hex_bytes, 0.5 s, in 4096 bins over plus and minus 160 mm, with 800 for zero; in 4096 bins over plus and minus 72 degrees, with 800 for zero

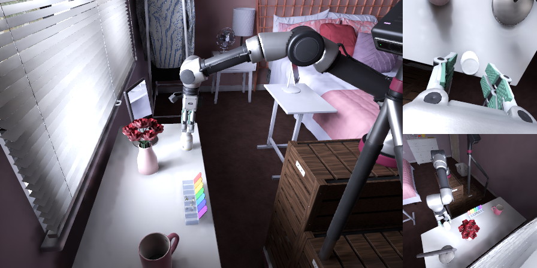R -54 543 936, -11 99 -1, -9 0 100, 63. Camera 667, 0 53 85, 100 -1 0

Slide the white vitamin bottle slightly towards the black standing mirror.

7E78058F88028567FF6F5
